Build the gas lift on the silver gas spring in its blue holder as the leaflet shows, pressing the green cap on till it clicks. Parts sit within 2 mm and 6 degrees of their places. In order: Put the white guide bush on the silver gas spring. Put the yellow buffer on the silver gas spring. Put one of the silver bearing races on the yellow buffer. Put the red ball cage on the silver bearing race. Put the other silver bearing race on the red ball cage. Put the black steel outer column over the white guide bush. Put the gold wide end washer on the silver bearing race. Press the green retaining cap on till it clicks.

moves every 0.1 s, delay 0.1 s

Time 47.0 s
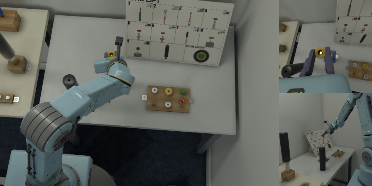C571 R480790389489561578599500514026e445707301

R500513500
R500514500
R500519500
R500524500
R500526499
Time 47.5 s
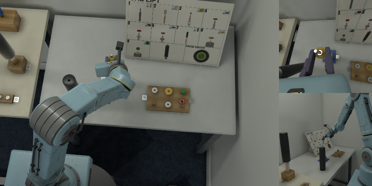C571 R480802389489561578599500514026e449709306

R500521500
R500512500500500499513
R500506500
hold
hold
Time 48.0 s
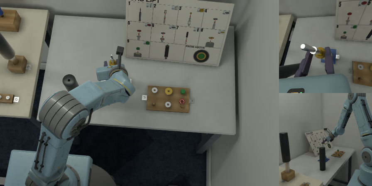C571 R480807389489562578599499514039e452712310

hold
hold
R503496495
R508494489500501500500
R515499485500503500497
R522508484500506500500
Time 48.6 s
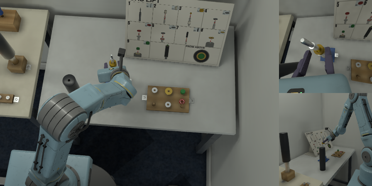C571 R483805385491562578599499513039e452711307

R532518482501509501500e519507500
R539525479501511500500e526511504
R543529478500513500500e527514506
R542528478500513500500e527515507
R543529477500513500500e529517507
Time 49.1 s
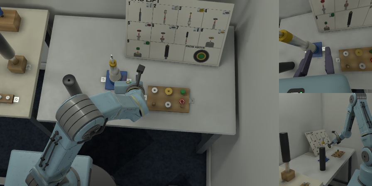C571 R503818373507561579600500492036e465717309

R543529477500513499500
R544529477500513499500
R542529477501512500500
R541528477501511500500
R538527480500510500500
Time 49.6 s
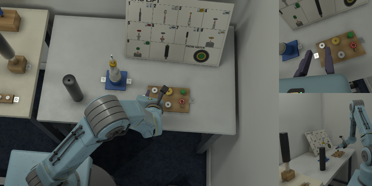C571 R528835359526560576595499468036e481729312

R529521485500507500500
R520515489500504500500
R512508493
R505505497500501500500
R502501499
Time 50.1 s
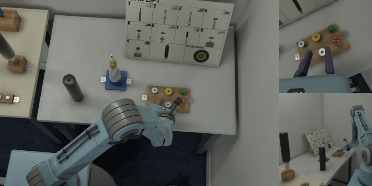C571 R536841354530560574593499463036e489735312

hold
R500500500
hold
R500501500
R500505502
R500510503
R499514504
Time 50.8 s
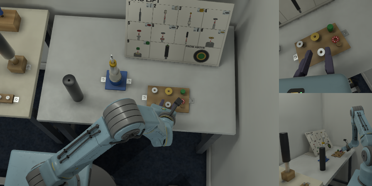C571 R536844355530560574593499463036e490737314

R498514504500501499500e507510504
R498510503e505507503
R499505500500500500464
R499501500
R499501500
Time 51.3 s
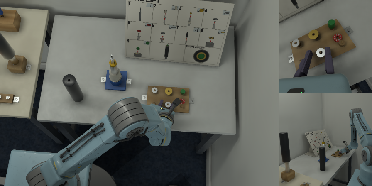C571 R535848356531560574593499463028e492740315

hold
hold
R500500500
hold
hold
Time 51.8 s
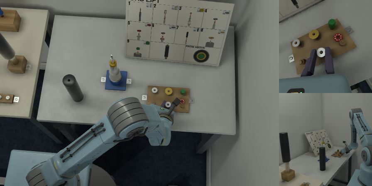C571 R535848356530560574593499463023e492740315

R500494500
R499485501
R496473502500499500500
R491465505500497500500
R481461510500494500500
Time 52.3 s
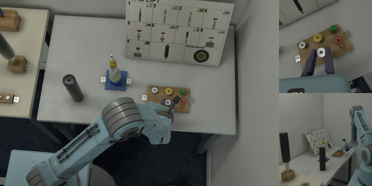C571 R533838357529560574593499464023e486732312

R472463516500492500500
R468464518500490500500
R467465518500489500500
R467465518500490501500
R466465519500490501500
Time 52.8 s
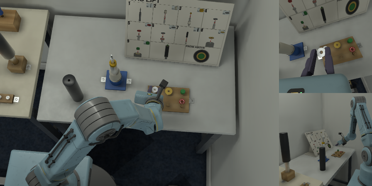C571 R517818367516560578598499481023e469718308

R466465519500489500500
R467465518500489500500
R467464518500490500500
R467464518500490500500
R466465519500490500500
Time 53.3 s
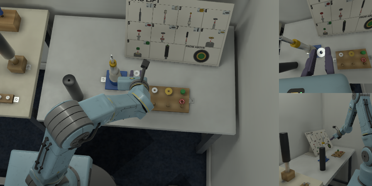C571 R499798377501560580600499500023e453709302

R465467519500490500500
R466472518500491500500
R467479517500493500500
R474489514
R482498510500498500500
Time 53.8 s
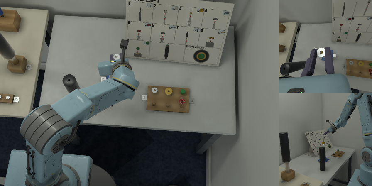C571 R481785387490560579599499513023e443705299

R491502505
R497504502
hold
R500501500
hold
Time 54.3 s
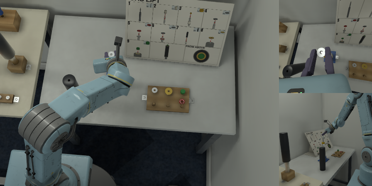C571 R479787388489560579599499514023e443706299

hold
R500502500501501501500
R500504500
R500507500
R500509500
R500511500
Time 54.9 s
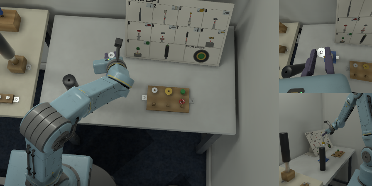C571 R479790388490559580599500513023e444706301

R500511500
R500511500
R500509500500500500513
R500506500e506502500
R501502500
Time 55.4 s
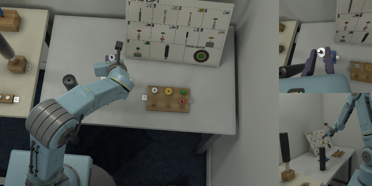C571 R479794388489559580599500513031e447708303

hold
hold
hold
R503496496
R507494491
R513498487500501500500
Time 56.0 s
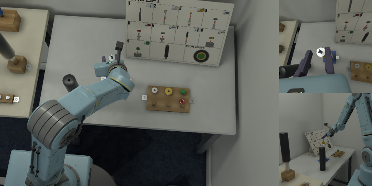C571 R481793386490559580599500513036e447707301

R519507487500502500500
R528517488500503500500
R537525487500504500500
R542529487501505500500
R542529486501506500500
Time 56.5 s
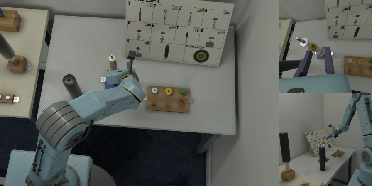C571 R497803379495559581600500507036e458712304

R541529486500505500500
R542529486500505500500
R542530485500505500500
R541529485501506500500
R541529486501506500500
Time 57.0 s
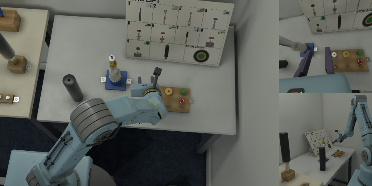C571 R517817371501559581600500499036e476723308

R542530486500505500500
R543530486500505500500e533527498
R541529486500505500500
R539527486500505500500
R536525487500505500500
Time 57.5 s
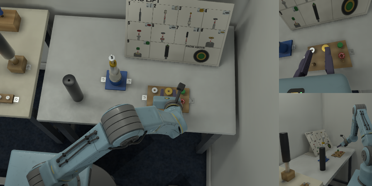C571 R539833363509559581599500489036e493737308

R529520490500504500500
R519514493501503500500
R511508496
R506504498500501499500
R502501500
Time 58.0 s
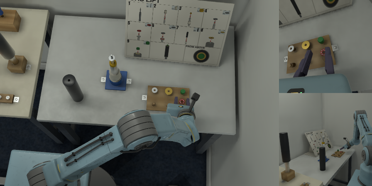C571 R551841359513558581599500484036e499745307

R500500500
hold
hold
R500507502
R499514503
R499518505
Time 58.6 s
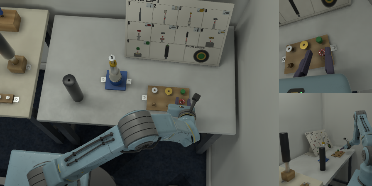C571 R551843359513558580599500484036e500747308

R498517504
R498513503
R498507501500500500464
hold
R498500500
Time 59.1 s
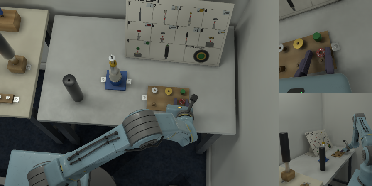C571 R550850361513558580599500484028e502751309

hold
hold
hold
R500493500
R500485501
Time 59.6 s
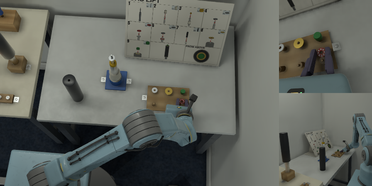C571 R550850361513558580599500484024e502750309

R496475502500499500500
R490467504
R478463507500497500500
R469464511500495500500
R464467513500495500500
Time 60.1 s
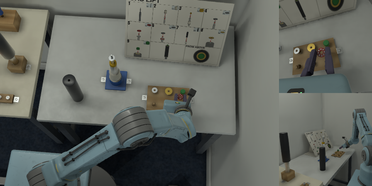C571 R543834363511558581599499487024e491736308

R462467514500495500500
R462467514500495500500
R463468514500494501500
R462468514500494501500e470476493
R462467514500495500500e468476492
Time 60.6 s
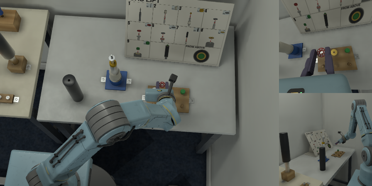C571 R523816371503558581600500496024e474721307

R462467514500495500500e467478492
R462467514500495500500
R463467513500495500500
R462467513500494500500
R462469514500494500500
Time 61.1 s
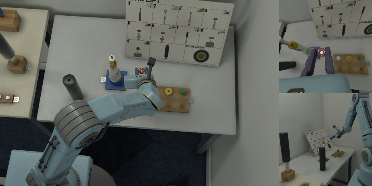C571 R501796380495558582600500507024e456711303

R462469514500495500500
R462474514500496500500
R465481513500497500500
R471491511
R480498507500499500500
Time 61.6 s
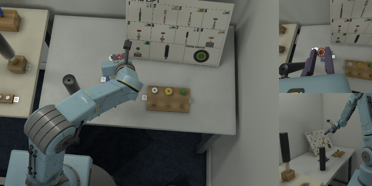C571 R482784387490558581599500513024e443706298

R490502504
R496503501
R500503500
hold
hold
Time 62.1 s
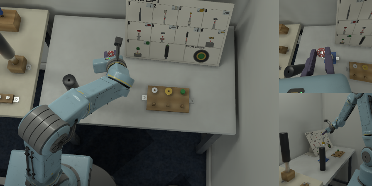C571 R480785388489558581599500514024e443706299

hold
R500504499
R500507499
R500510500
R500512500
R500513500
